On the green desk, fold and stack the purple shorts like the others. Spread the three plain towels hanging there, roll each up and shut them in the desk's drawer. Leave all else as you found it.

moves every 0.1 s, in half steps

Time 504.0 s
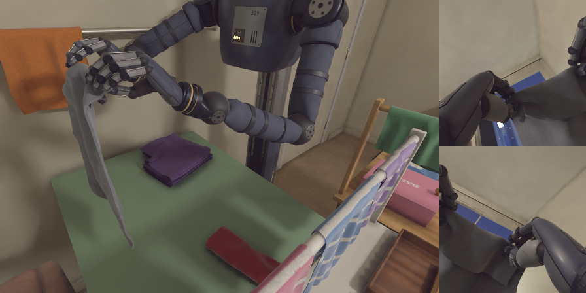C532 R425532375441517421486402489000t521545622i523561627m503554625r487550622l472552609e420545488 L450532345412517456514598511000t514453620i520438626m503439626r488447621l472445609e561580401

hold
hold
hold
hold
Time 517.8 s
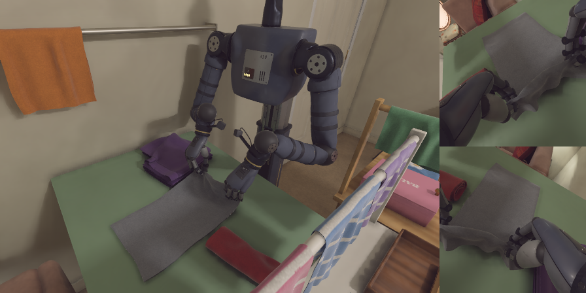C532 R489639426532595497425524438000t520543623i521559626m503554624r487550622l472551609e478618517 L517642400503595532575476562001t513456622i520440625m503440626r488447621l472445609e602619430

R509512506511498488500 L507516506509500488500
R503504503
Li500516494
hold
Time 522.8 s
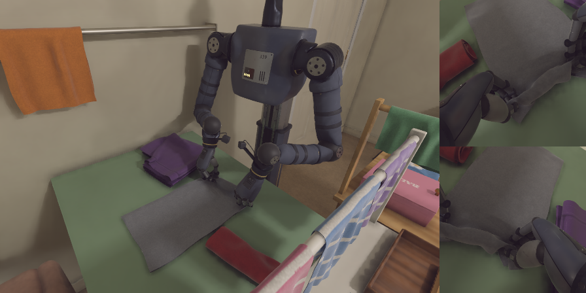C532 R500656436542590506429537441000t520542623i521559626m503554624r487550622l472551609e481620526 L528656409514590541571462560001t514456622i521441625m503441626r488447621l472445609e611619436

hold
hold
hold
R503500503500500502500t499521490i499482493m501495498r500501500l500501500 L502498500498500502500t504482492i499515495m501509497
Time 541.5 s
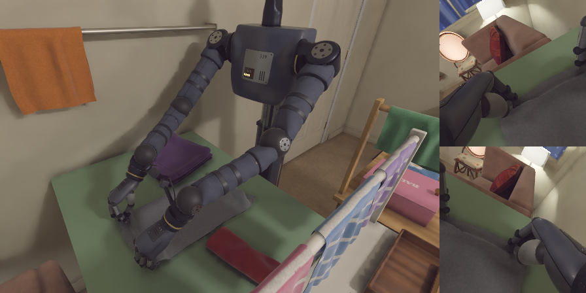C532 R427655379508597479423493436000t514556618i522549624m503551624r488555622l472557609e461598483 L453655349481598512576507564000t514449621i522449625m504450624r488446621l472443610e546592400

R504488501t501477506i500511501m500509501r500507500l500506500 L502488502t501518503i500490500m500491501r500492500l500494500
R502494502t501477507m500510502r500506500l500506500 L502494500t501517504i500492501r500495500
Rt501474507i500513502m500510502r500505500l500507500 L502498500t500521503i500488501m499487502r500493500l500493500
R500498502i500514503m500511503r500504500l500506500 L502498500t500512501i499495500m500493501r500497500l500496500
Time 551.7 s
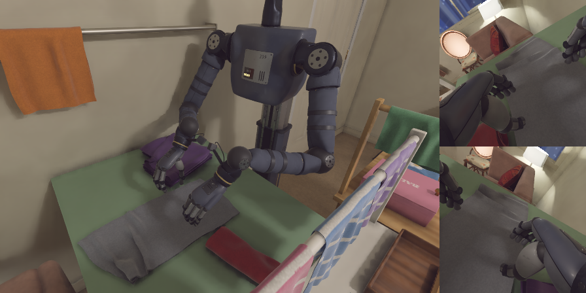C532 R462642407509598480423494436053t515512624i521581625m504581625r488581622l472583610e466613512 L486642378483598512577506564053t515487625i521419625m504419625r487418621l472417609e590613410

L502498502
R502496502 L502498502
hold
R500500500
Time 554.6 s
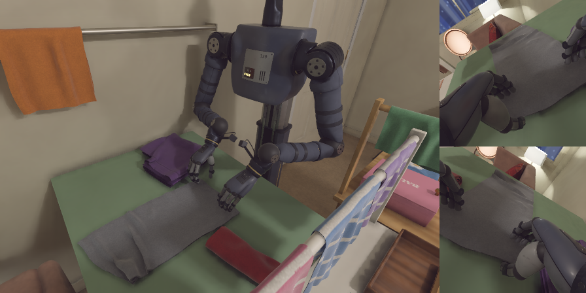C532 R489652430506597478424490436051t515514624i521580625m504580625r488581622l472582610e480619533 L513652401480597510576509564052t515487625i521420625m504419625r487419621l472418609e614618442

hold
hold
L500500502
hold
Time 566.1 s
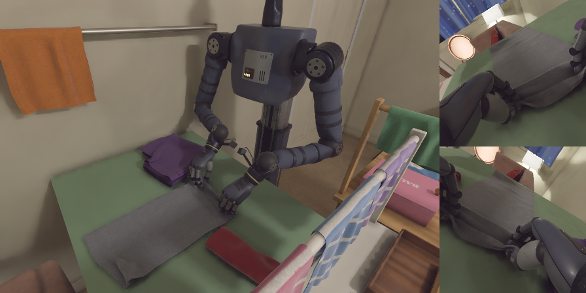C532 R487658429502597474424484436004t516542622i521560624m504562624r488558621l472561609e481619535 L510658398475597506576516563002t516461623i521443625m504444624r487447622l473446609e614619443

R505484505506500493500 L508486508506500493500t503475489
R505480503506500491500 L508480508508500492500t502482493i499512496m501505498
R505478503509500490500 L507478506508500492500t501490497i499508498m501503500
R502476500511500486500l501499500 L503476503511500486500l500501500
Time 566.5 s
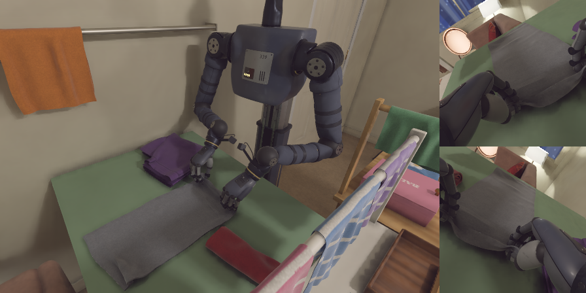C532 R489654430508598479424493436004t516541622i521560624m504562624r488558621l472561609e480619533 L512654400481598511576508564003t515461624i521443625m504443625r487448622l473446609e613619442

R498474500516500483500 L500474500517500481500r500501500
R497478497519500480500 L498476500517500479500t501486495i500509497m500504498r500502500
R497482495517500479500 L497482497517502479500l500501500
R495490495515500481500 L493490494517502481500t501487495
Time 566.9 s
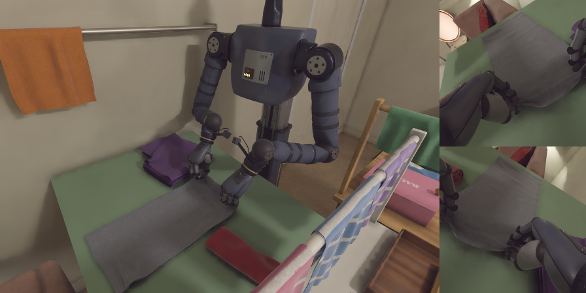C532 R489649430522597491424512436004t516541622i521560624m504562624r488558621l473560609e478619527 L512649400495597523576488564003t515462624i521444625m504444625r487449622l472448609e605620434

R490498491514500483500 L490498491514500483500t501487496
R483502486514500485500t500505498 L484502488514500483500
R479504483514500485500 L479504483514500483500
R477506483514500485500 L478504481514500485500
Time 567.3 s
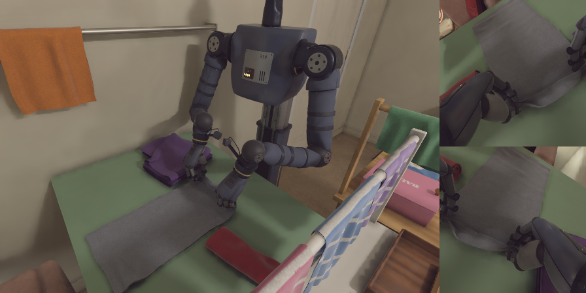C532 R486649428535594502426528438004t516541622i521560624m504562624r488558621l473560609e476618520 L510649398508594534574471561003t515463624i521445625m504444625r487450622l472448609e595620426

R477506483514500485500e481490465 L480504481512500484500
R483506486511500488500 L481506485509500488500t501486495
R486506489506500491500 L484506488506500491500
R488508489506500493500 L488508491506500493500
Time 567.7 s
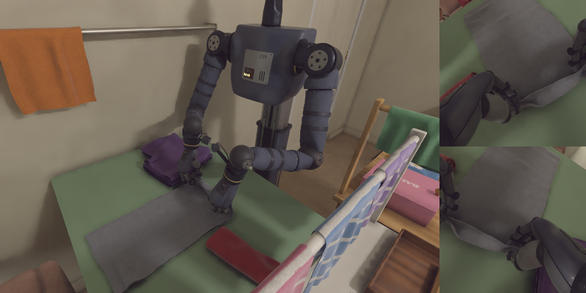C532 R482650425544590509430540441004t516541622i521560624m504562624r488558621l473560609e473617514 L506650395517590541570460559003t515463625i521445625m504444625r487450622l472448609e585618421

R488510489506500493500 L488512491505500495500
R486514489506500493500m500499500 L488514489506500493500
R488514491505500495500 L490514490506500493500e486490478
R495508495503500497500 Le496492483
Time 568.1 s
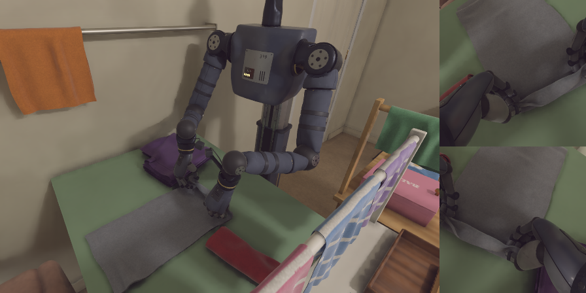C532 R480653422548587513432546443004t516541622i521560624m504562624r488558621l473560609e473616510 L503653393522587545568453556003t515463625i521445625m504444625r487450622l472448609e581616418

L500502498
Ri499496499
hold
hold
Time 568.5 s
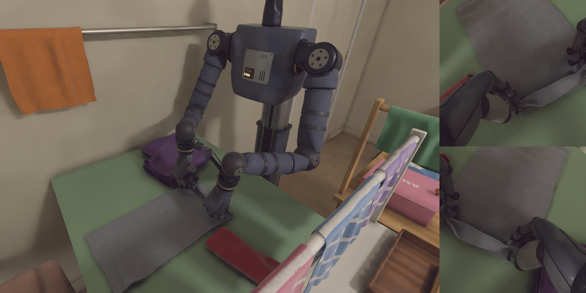C532 R480653422549586513432547443004t516541622i521559624m504562624r488558621l473560609e473615510 L503653393522587545568453557003t515463625i521445625m504444625r487450622l472448609e581616417

hold
R508488510491500510500 L510488509491500510500
R518474521483500521500 L523474517483500521500
R522468521480500524500 L528468521480500524500t501485495i499508497
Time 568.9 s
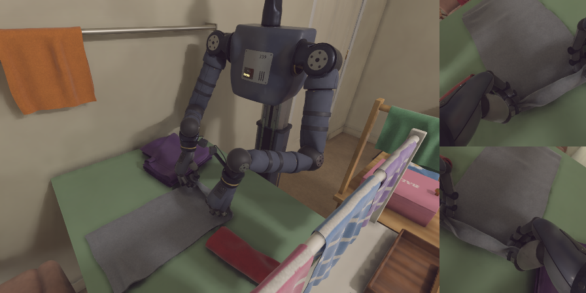C532 R481651424542591508429538441004t515541622i521559624m504562624r488558621l473560609e473617514 L505651394515591539571463559003t515463624i521445625m504444625r487450622l472448609e587618420

R518470519480500524500 L523470516480500524500t501486495
R512474511480500524500 L515476507481500522500t501484494i499509497m500504498
R505478505481500522500m500499500 L509478504483500521500t502481493i499511496m500505498
R503478505481500520500 L507478504483500521500t501487495i499508497m500504498
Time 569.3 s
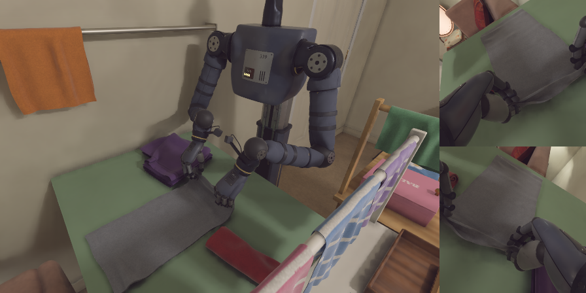C532 R483645426524597493424514437004t516542622i521560624m504562625r488558621l473560609e475618522 L508645396498597525576485563002t515462624i521444626m504444625r487450622l472448609e599619426

R505480507483500521500 L507480506483500523500
R505482507483500521500 L507482506481500522500
R505484505483500521500e499500522 L507484504483500521500t502485494i500511496m500505498
R502490502489500512500 L504490501489500512500t502482494i500512496
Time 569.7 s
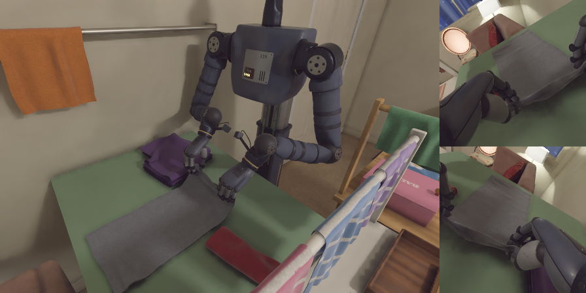C532 R484641427508598480423493436004t516542622i521560624m504561625r488558621l473560609e476618527 L509641396481598512577507564002t515461624i521444626m504444625r487450622l472448609e609619433

R500498500497500503500 Lt502479492i499514495m501506497
Rt501507498i500494498m500498499 Lt501487495i499509496m501504498
R498500500t500505498 Lt500488496i499510497r500501500l500501500
Rt500504499i500495499
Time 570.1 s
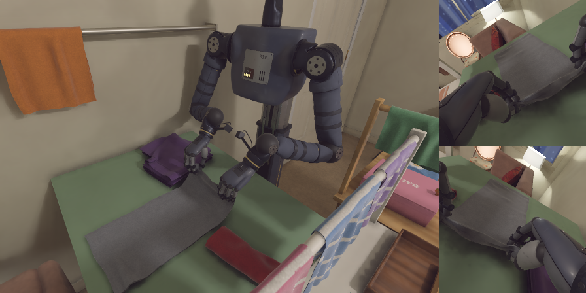C532 R484640427507597479424491436003t516542622i521560625m504561624r488558621l473560609e475618528 L509640396480597510577509564002t516461624i522443626m504444625r487450622l472448609e610619434

Rr500499500 Lm500505498
Rt500505499
Rl500499500
R500506500503500497500i500494498r500499500 L500504500505500497500t500486495
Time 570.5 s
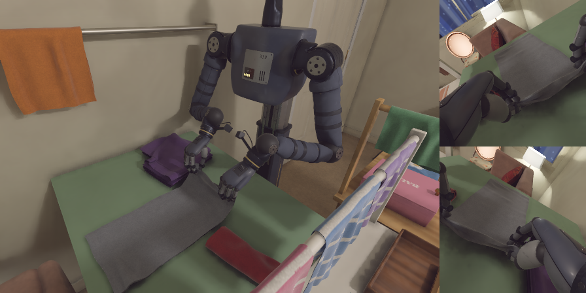C532 R484640427507598479424492436003t516542622i521560625m504561624r488557621l473559609e475618528 L509640396480598511577508564002t516461624i522444626m504444626r487451622l472449609e610619434

R502516502511500486500t500506498m500498500 L502514500511500486500
R502522502517500479500l500499500 L502524500517500479500
R500524500517500479500t500507497i499493498m500497499 L500526500517500477500t501485495i498510496m500505498
R498526500517500479500t501510496i499491497m500497499r500499500 L500524498517500477500
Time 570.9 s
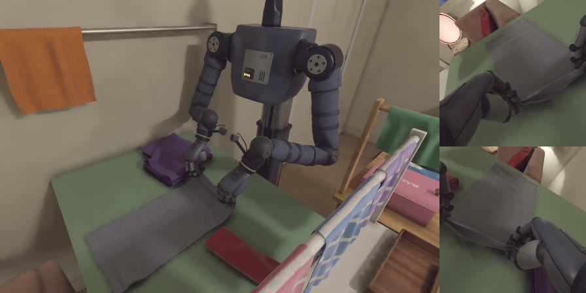C532 R484646427521597491424510436003t516542622i521560625m504560625r488556621l473558609e475618525 L510646397495597523576489564002t515462625i521444626m504445625r487451622l472449609e604619429

R498524500519500478500t500508497i499493498 L500524498519500478500t501486495r500501500
R498522500519500478500t501511496i500492497 L498524498517500479500t501483494i499511496m500505498l500501500
R497524497517500481500t501514495i500490497m500496499 L497524497517500481500t502480492i499512495m501506497
R495524497514500483500t502516493i499489496m500496498 L497526495517500481500t502477491i499514495m501507497
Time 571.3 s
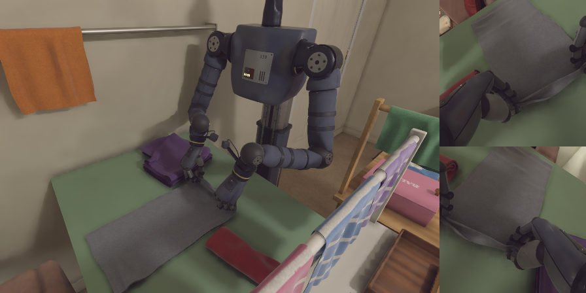C532 R485651427537593504427531439002t516542623i522559625m504559625r488555621l473558609e475618520 L510651397510593536573469561002t515462625i520445626m504445625r487452622l472450609e596619424

R493526496515500481500t502519492i499487496m501495498l500499500 L495526495515500481500t503475489i499515494
R493524494517500481500t502522490i499485495m501494498r500499500 L493522494515500481500t503477491i500514495
R491516494516500483500 L494516492515500481500t503474489i500515494m500507497
R493510494509500490500t502519491i499487495l500499500 L494510492t503476490i499514494m500506497r500499500l500499500
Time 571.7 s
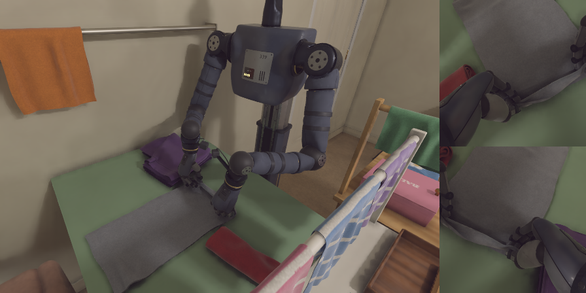C532 R483655426549586514433547443001t516542623i522559625m504559625r488555621l473557609e474617514 L509655396522586546567452556001t516462625i523445626m504445625r487452622l472450609e587618420

R493502496495500505500t501514494i499489496m500496498r500499500 L493502494494500507500t501485494i498508496m500503498r500496500l500496500
R495496497486500517500t501512495i499490497m500496499 L495496497486500517500t500498499i498499499m500498500r500492500l500493500
R495494497483500523500t500505498i499494498m500498499r500502500l500502500 L497494497483500521500t500504500i500496500m500496500r501492500l500491500
R493496494481500522500t499495500i500500499m500502500r500506500l500506500e496500526 L493496494481500522500t500507500i500495500m500494500r501492499l500493500
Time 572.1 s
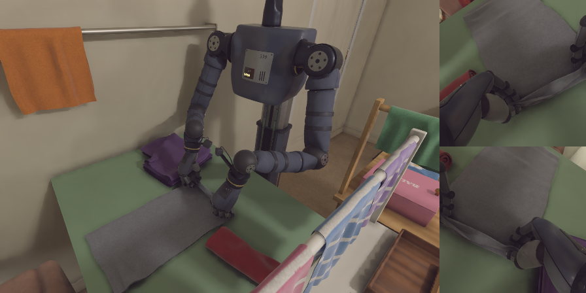C532 R482655425538593505428532439003t516541623i521559626m504559625r488555621l473557609e475617517 L507655395511592536573467560007t516464625i521442626m504442626r488444622l472442609e591618422

R491498494481500522500t499491501i500502500m500503500r500508500l500507500 L494498492481500522500t499507499i500495499m500495499r500493500l500493500
R491500494483500519500t499489501i500504500m500503500r500507500l500506500 L494500492483500521500t499505500m500496500r500494500l500494500
R493498494486500515500t499491501 L493500494486500517500t500502500i500498500
R495500495489502514500t500496501i500503500m500502501r500503500l500503500 L493500494489500514500t500501500i500498500m500498500r500497500l500497500
